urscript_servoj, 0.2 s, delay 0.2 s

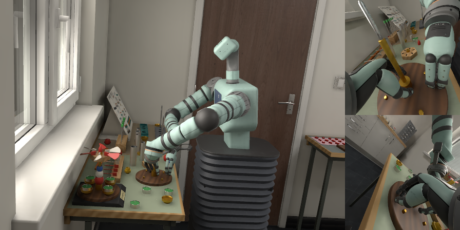R joints 62 9 -80 93 37 -50 52, 343 215 29, 9 25 -97, 33 91 26, 4, tips 12 31 104, 20 48 105, 5 48 105. L joints 69 75 -95 101 151 -36 -41, 413 225 35, -34 -25 -91, -58 81 0, 36, tips 12 -15 104, 20 -64 105, 5 -64 106. Torso joints 240. Base. Camera 490 1793 689, -9 -97 -23, -99 7 9
servoj([1.0891, 0.1552, -1.3911, 1.6251, 0.6414, -0.8669, 0.9097]) # right
rq_move(242) # right
set_thumb([0.012, 0.031, 0.104]) # right
set_index([0.020, 0.048, 0.105]) # right
set_middle([0.005, 0.048, 0.105]) # right
servoj([1.2075, 1.3104, -1.6571, 1.7543, 2.6416, -0.6319, -0.7089]) # left
rq_move(140) # left
set_thumb([0.012, -0.015, 0.104]) # left
set_index([0.020, -0.064, 0.105]) # left
set_middle([0.005, -0.064, 0.106]) # left
set_torso([0.240])
set_base([0.000, 0.000, 0.0000])

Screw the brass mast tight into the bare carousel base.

servoj([1.0872, 0.1539, -1.3925, 1.6221, 0.6389, -0.8650, 0.9092]) # right
rq_move(229) # right
set_thumb([0.014, 0.027, 0.106]) # right
set_index([0.020, 0.047, 0.105]) # right
servoj([1.2104, 1.3110, -1.6595, 1.7604, 2.6367, -0.6264, -0.7045]) # left
rq_move(138) # left
set_index([0.021, -0.065, 0.105]) # left
set_middle([0.005, -0.065, 0.105]) # left
set_base([0.000, 0.000, -0.0003])
